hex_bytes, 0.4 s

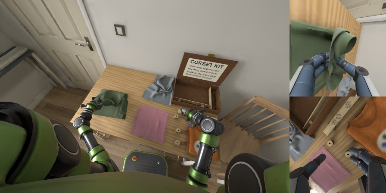R 272 697 265, 3 97 25, 53 20 -82, 60, tips 0 -39 145, 12 38 147, -12 38 147. L -352 770 436, 13 64 76, 16 -77 62, 0, tips 0 0 142, 12 -17 144, -12 -16 145. Base. Head 8 58. Camera 1669, 0 85 53, 100 0 0

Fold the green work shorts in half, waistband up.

80080080080080080085C8008008008008008008008008007E767A80563882D7EBFFF800800800800800800800800800800800800800800
